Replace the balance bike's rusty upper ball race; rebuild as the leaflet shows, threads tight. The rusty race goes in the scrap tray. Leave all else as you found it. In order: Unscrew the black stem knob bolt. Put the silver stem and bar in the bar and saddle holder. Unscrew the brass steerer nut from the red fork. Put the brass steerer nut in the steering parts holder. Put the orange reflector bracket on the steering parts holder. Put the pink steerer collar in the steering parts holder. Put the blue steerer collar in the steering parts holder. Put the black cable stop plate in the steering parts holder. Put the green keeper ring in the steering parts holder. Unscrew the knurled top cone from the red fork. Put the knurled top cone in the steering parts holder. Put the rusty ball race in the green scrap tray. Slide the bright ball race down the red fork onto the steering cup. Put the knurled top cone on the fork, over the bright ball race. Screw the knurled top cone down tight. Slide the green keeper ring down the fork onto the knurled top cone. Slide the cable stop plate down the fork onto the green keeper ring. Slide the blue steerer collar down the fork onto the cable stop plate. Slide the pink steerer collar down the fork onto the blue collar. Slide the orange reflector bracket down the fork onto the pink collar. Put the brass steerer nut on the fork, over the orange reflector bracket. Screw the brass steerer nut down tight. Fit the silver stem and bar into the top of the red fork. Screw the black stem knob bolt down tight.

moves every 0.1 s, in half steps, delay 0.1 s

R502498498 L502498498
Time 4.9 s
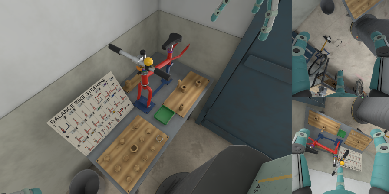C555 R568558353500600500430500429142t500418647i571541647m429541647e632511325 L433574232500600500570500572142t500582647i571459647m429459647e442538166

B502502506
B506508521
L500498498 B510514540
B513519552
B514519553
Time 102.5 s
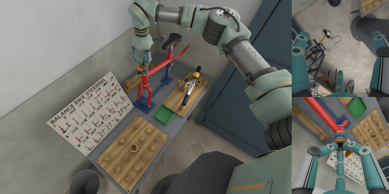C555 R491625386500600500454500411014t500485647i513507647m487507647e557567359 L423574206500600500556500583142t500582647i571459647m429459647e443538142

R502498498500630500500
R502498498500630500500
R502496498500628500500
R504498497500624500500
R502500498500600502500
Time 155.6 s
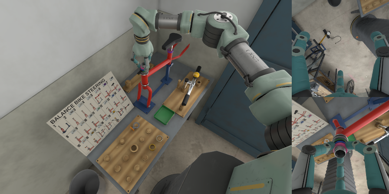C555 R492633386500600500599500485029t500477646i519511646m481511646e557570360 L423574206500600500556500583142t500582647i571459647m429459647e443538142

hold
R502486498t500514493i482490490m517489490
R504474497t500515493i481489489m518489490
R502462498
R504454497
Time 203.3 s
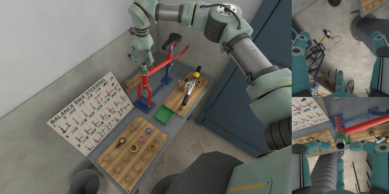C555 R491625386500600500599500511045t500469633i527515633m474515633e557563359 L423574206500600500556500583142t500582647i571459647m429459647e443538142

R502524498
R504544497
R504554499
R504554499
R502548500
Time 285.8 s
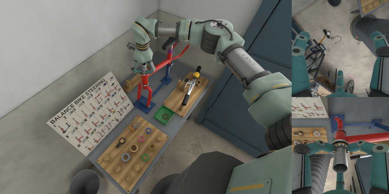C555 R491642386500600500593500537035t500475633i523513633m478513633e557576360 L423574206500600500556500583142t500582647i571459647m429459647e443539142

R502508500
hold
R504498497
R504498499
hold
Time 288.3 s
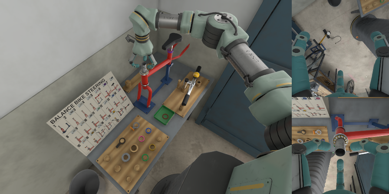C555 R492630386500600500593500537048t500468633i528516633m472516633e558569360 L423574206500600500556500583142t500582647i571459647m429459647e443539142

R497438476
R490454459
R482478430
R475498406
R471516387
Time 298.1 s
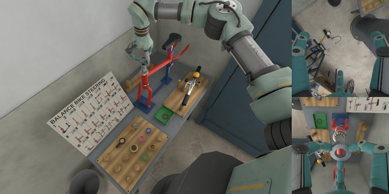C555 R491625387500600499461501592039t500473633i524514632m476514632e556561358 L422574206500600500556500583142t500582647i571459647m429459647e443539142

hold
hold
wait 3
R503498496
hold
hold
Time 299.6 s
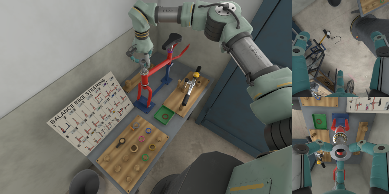C555 R491628386500600500461500592039t500473633i524514632m476514632e557562358 L423574206500600500556500583142t500582647i571459647m429459647e443539142

R502510500
R502510500
R502512498
R502496498
hold
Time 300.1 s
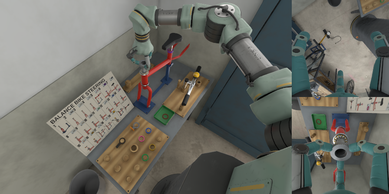C555 R492631386500600500461500592039t500473633i524514632m476514632e557564359 L423574206500600500556500583142t500582647i571459647m429459647e443539142

hold
hold
hold
hold
R502494500
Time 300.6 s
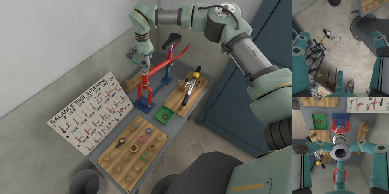C555 R491630386500600500461500592039t500473633i524514632m476514632e557563359 L423574206500600500556500583142t500582647i571459647m429459647e443539142

R502490498
R502488498
R502490498
R504492497
hold
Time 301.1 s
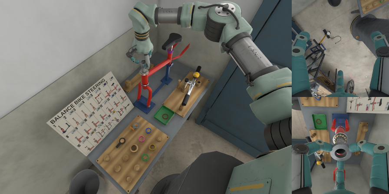C555 R491629386500600500461500592039t500473633i524514632m476514632e557563359 L422574206500600500556500583142t500582647i571459647m429459647e443539142

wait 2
Ri481489490
hold
R502500500
R504504501
R504508499
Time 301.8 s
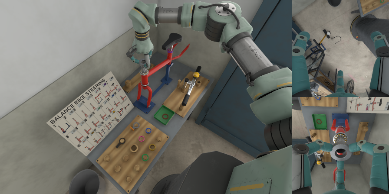C555 R491629386500600500461500592039t500473633i524514632m476514632e557562359 L423574206500600500556500583142t500582647i571459647m429459647e443539142

R504510499
R504510497
R502496498
R502494500
hold
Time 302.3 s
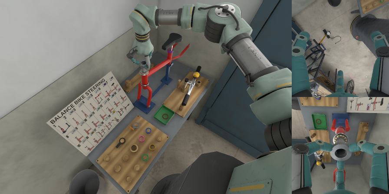C555 R492631386500600500461500592039t500473633i524514632m476514632e557564359 L423574205500600500556500583142t500582647i571459647m429459647e443539142

hold
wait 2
R504494497
R504492497
R504490497
R502490500
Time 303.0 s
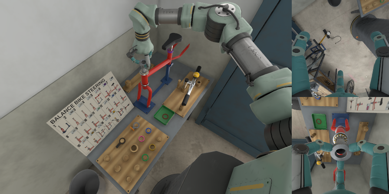C555 R492629386500600500461500592039t500473633i524514632m476514632e557563359 L423574206500600500556500583142t500582647i571459647m429459647e443539142

R502490500
hold
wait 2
R502498498
R504502497
R504506499
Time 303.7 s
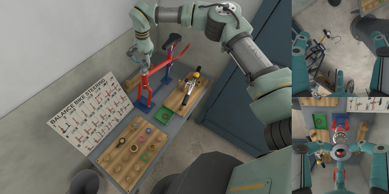C555 R492628387500600500461500592039t500473633i524514632m476514632e557562359 L423574206500600500556500583142t500582647i571459647m429459647e443539142

R504510499
R504510499
R504512497
R502496498
hold
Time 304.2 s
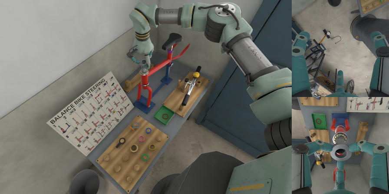C555 R492630387500600500461500592039t500473632i524515632m476515632e557563359 L423574206500600500556500583142t500582647i571459647m429459647e443539142

R502496500
hold
hold
hold
R504494497
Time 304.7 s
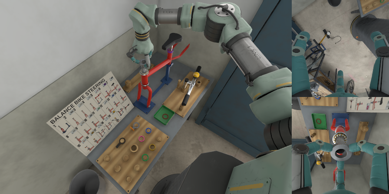C555 R492630387500600500461500592039t500473632i524515632m476515632e557563359 L422574206500600500556500583142t500582647i571459647m429459647e443539142

R504492497
R502488498
R502488498
hold
hold
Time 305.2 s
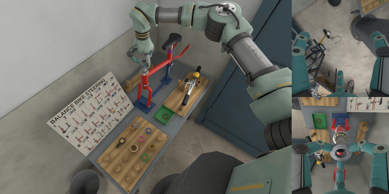C555 R492629387500600500461500592039t500473632i524515632m476515632e557562359 L423574206500600500556500583142t500582647i571459647m429459647e443539142

hold
hold
R500500498
R497504496
R497508496
R499510496
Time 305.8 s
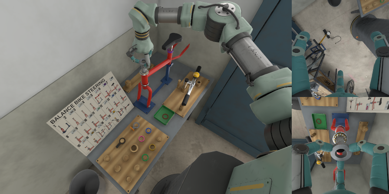C555 R491629387500600500461500592039t500473632i524515632m476515632e556562359 L423574206500600500556500583142t500582647i571459647m429459647e443539142

R502510498
R504510497
R504496497
hold
hold
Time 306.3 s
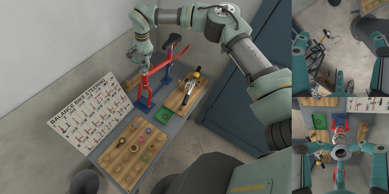C555 R491630386500600500461500592039t500474632i524515632m476515632e556563359 L423574205500600500556500583142t500582647i571459647m429459647e443539142

R502498500
hold
hold
R504494497
R504492497
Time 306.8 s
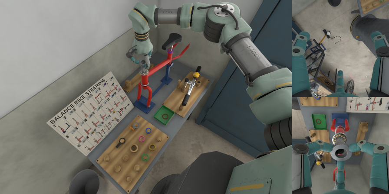C555 R491630387500600500461500592039t500474632i524515632m476515632e556563359 L423574206500600500556500583142t500582647i571459647m429459647e443539142

R502488498
R502488498
hold
hold
hold
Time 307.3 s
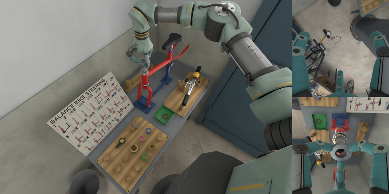C555 R491628387500600500461500592039t500474632i524515632m476515632e556562358 L423574206500600500556500583142t500582647i571459647m429459647e443539142

hold
R506500497
R505504495
R507508495
R506510497
R504510497
R502510498
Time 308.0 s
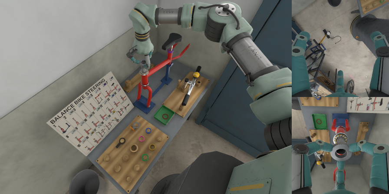C555 R492630386500600500461500592039t500474632i524515632m476515632e557563359 L423574206500600500556500583142t500582647i571459647m429459647e443539142

R502512498
R502512500
R502510500
R502508500
R502510500
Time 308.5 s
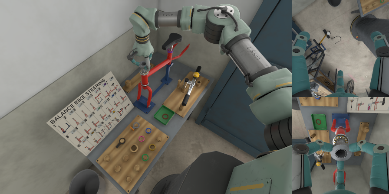C555 R492633386500600500461501592039t500473632i524515632m476515632e557565359 L422574206500600500556500583142t500582647i571459647m429459647e443539142

R502512500
R502512500
R502512500
R502510500
R502510500
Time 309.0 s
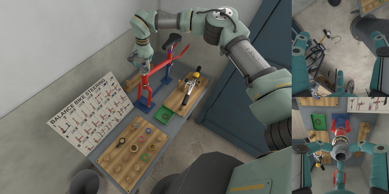C555 R492636386500600500461500592039t500473632i524515632m476515632e556566359 L423574206500600500556500583142t500582647i571459647m429459647e443539142

R502510500t500516490i481489488m519486486
R502512500
R502512500
R504512499
R504510499
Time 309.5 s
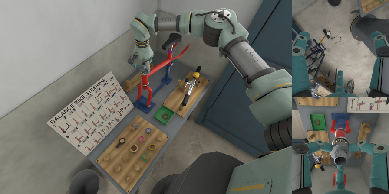C555 R492638386500600500461500592039t500473632i523515632m476514632e556568359 L423574206500600500556500583142t500582647i571459647m429459647e443539142

R504510499
R502510500
R502510500
hold
R502498500
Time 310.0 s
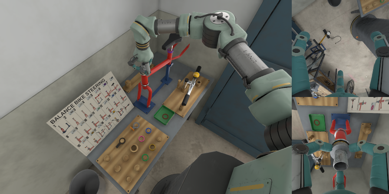C555 R492641386500600499461501592039t500473632i523515632m475513632e556569359 L422574206500600500556500583142t500582647i571459647m429459647e443539142

hold
Rm520488486
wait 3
R502498502
R502498502500504502500
R502498502500512502500
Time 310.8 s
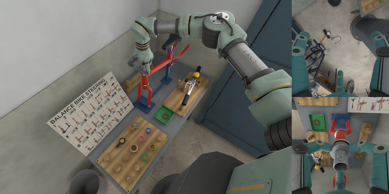C555 R492641386500600500461501592039t500473632i523515632m475514632e556569359 L423574206500600500556500583142t500582647i571459647m429459647e443539142

R502498502500522502500
R502498502502534500500
R502498502502554500500
R502498502502576500500
R502498502500600502500
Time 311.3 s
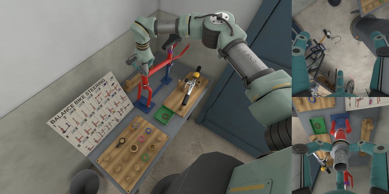C555 R492641386501600500479500598039t500473632i523514632m476514632e556570359 L422574205500600500556500583142t500582647i571459647m429459647e443539142

R504498501500616502500
R504498501500628502500
R504498501500632500500
R504498501500632500500
R504498501502632500500
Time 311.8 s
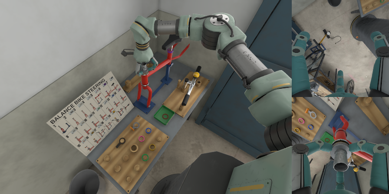C555 R491641386500600499558500582039t500473632i523514632m476514632e556571359 L422574206500600500556500583142t500582647i571459647m429459647e443539142

R504498501502632500500i482488489m520489486
R506498501502634500500
R506498501500634500500
R506498501500634500500
R506498501500632500500
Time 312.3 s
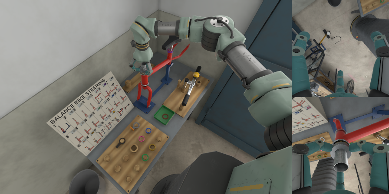C555 R491641386500600500600500498039t500473632i524514632m476514632e557573360 L422574206500600500556500583142t500582647i571459647m429459647e443539142

R506498501500632500500
R506498501500632500500
R506498501500634498500
R506498499500634498500
R506498499500634500500
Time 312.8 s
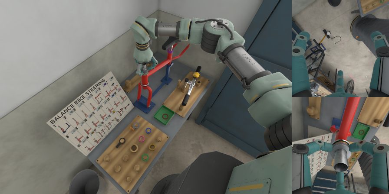C555 R491641386500600500554500416039t500473632i523514632m476514632e557576360 L422574206500600500556500583142t500582647i571459647m429459647e443539142

R506498499500632500500
R506498499498632500500
R506498499498632500500
R506498497500632500500
R506498497500632500500
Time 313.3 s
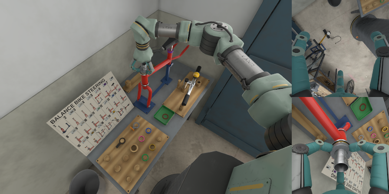C555 R491641387500600500460500408039t500473632i524514632m476514632e558578360 L422574206500600500556500583142t500582647i571459647m429459647e443539142

R504498497498632500500
R504498497498632500500
R504498497500632500500
R504498497500630500500
R502496500500626500500
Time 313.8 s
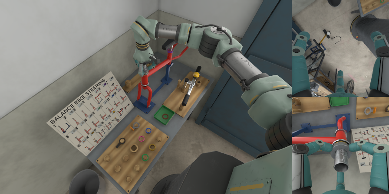C555 R492641387500600500401500483039t500473632i524514632m476514632e558581360 L423574206500600500556500583142t500582647i571459647m429459647e443539142

R502496500500598502500
R502496500500566502500
R502496500500532502500
hold
hold
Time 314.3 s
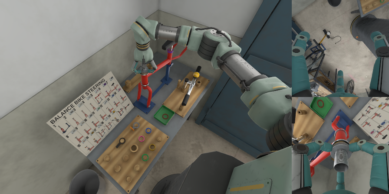C555 R492641386500600500412500547039t500473632i524514632m476514632e557584359 L423574206500600500556500583142t500582647i571459647m429459647e443539142

hold
R502498500500496500500t500513493i485491492m515491491
R502498500500492500500t500504498i494497498m506497498
R502498500500482500500t500499500i500500501m499500500
R502498500500470502500t500498500i502501500m498501500
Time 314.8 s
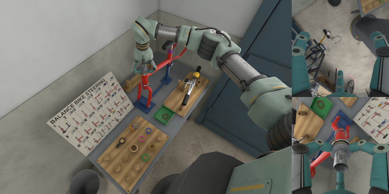C555 R492641386501600500412501548039t500473632i524514632m476514632e557584359 L423574206500600500556500583142t500582647i571459647m429459647e443539142

R502498500500446502500t500496500i503501500m497502500
R504498499500422500500i503501500
R502496498500396500500m498502501
R504496497500380500500m499501500
R502496498500372500500
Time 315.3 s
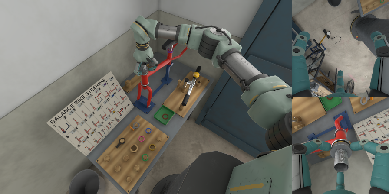C555 R492642387500600500400500497048t500469632i528516633m473516633e557582359 L423574206500600500556500583142t500582647i571459647m429459647e443539142

R502496498500370500500
R502498498500370500500t500499500
R502498498500368500500
R502498498500368500500
R502496498500368500500
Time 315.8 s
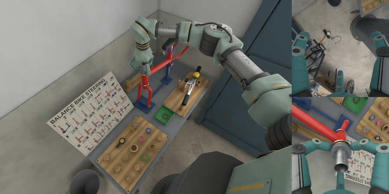C555 R492641387500600500438500421049t500468632i528516633m472516633e557579360 L423574206500600500556500583142t500582647i571459647m429459647e443539142

R502496498500368500500
R504498497500368500500
R504498497500370502500
R502498498500370502500
R502498500500370500500
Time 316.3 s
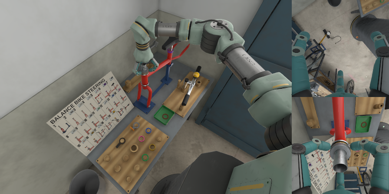C555 R492642386500600500540500409049t500468632i528516633m472516633e557576360 L423574206500600500556500583142t500582647i571459647m429459647e443539142

R502496500500368500500
R502496498500368500500
R504496497500368500500
R502496498500368500500
R504496497500368500500
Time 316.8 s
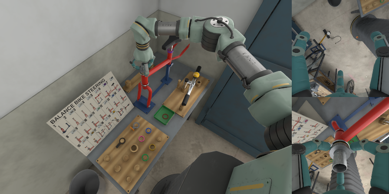C555 R492641387500600500599500483049t500468632i528516633m472516633e557573360 L422574206500600500556500583142t500582647i571459647m429459647e443539142

R502498498500368500500
R502498498500370502500
R502498498500370500500
R504496497500370500500
R504498499500368500500
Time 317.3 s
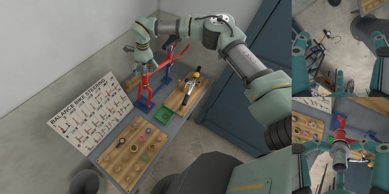C555 R492641387500600500569500572049t500467632i528516633m472516633e557571359 L423574206500600500556500583142t500582647i571459647m429459647e443539142

R502496500500368500500
R502498500500368500500
R502496498500374500500t500504500i496498499m504498500
R504498497500406500500t500505500m504497500
R504498497500446500500t500501501m504497500
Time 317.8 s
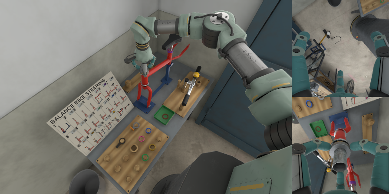C555 R492641387500600500480500598046t500469633i527515633m474516633e556569359 L423574206500600500556500583142t500582647i571459647m429459647e443539142

R502498498500482500500t500498501i496497500m504497500
R502498500500508500500t500501499i496497498m504498498
R502498498500538500500t500508496i488493493m512494493
R504498497500568500500t500514493i481489487m519490487
R503496496500598500500t500515493i480489487m519489487
